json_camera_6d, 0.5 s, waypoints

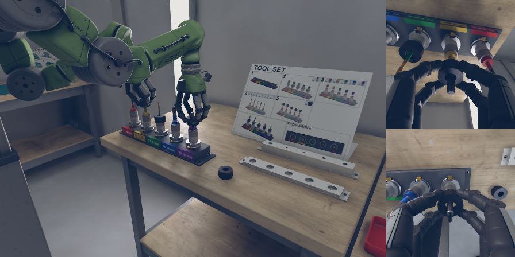R -1 -33 836, 3 93 37, 74 23 -63, 19, tips 18 -17 145, 18 17 145, -18 17 145, -18 -17 145. L -187 -107 979, 22 76 62, -83 -19 53, 23, tips 18 19 146, 18 -20 146, -18 -16 146, -18 16 146. Base. Camera 425, -4 -92 -38
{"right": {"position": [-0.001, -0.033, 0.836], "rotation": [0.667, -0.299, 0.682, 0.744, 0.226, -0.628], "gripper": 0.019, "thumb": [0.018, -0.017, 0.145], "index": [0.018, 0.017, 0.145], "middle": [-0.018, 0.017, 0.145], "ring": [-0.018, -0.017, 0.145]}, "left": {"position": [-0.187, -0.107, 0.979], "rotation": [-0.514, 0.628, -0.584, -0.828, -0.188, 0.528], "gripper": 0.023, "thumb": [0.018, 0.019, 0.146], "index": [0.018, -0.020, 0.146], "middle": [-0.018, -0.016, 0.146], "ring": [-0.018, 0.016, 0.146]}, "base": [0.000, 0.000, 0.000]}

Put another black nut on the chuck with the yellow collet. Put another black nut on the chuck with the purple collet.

{"right": {"position": [-0.001, -0.012, 0.844], "rotation": [0.667, -0.304, 0.680, 0.744, 0.228, -0.628], "gripper": 0.004, "thumb": [0.017, -0.003, 0.139], "index": [0.021, -0.003, 0.137], "middle": [-0.016, -0.002, 0.137], "ring": [-0.016, 0.002, 0.137]}, "left": {"position": [-0.186, -0.069, 0.996], "rotation": [-0.513, 0.630, -0.583, -0.828, -0.185, 0.529], "gripper": 0.008, "thumb": [0.018, 0.002, 0.139], "index": [0.021, 0.005, 0.134], "middle": [-0.015, 0.003, 0.138], "ring": [-0.016, -0.004, 0.138]}, "base": [0.000, 0.000, 0.000]}
